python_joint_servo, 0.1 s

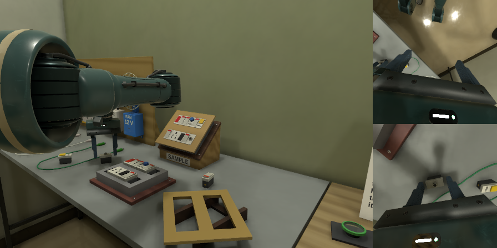R joints 86 33 -93 86 87 -84 33, 514 -153 818, 0 0 -100, -35 94 0, 56. L joints 115 46 -81 128 -59 100 -95, 296 149 1028, 0 0 -100, 0 100 0, 110. Torso joints 302. Base. Camera -327 -431 1116, 97 -1 -22, -1 -100 0
right.servo_j([1.503, 0.576, -1.631, 1.507, 1.520, -1.468, 0.576])
right.gripper.move(0.056)
left.servo_j([2.009, 0.811, -1.421, 2.231, -1.036, 1.740, -1.652])
left.gripper.move(0.110)
torso.move(0.302)
base.move(0.000, 0.000, 0.000)

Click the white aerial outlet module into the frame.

right.servo_j([1.503, 0.578, -1.631, 1.509, 1.520, -1.468, 0.570])
right.gripper.move(0.018)
